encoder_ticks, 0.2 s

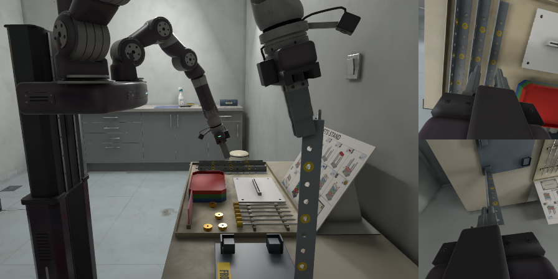R joints 35 47 2 82 14 38 134, 516 -470 373, 26 0 -97, 0 100 0, 2. L joints 38 55 64 37 58 14 -93, 450 430 95, 34 0 -94, 0 -100 -1, 34. Torso joints 931. Base. Camera 371 -900 444, -1 98 -20, 100 0 -1
2451,2579,2073,2981,2213,2477,3571,2,2476,2669,2779,2472,2708,2208,987,34,931,0,0,2048

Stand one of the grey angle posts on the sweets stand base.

2452,2585,2074,2975,2216,2473,3567,0,2477,2668,2780,2472,2709,2208,986,34,931,0,0,2048
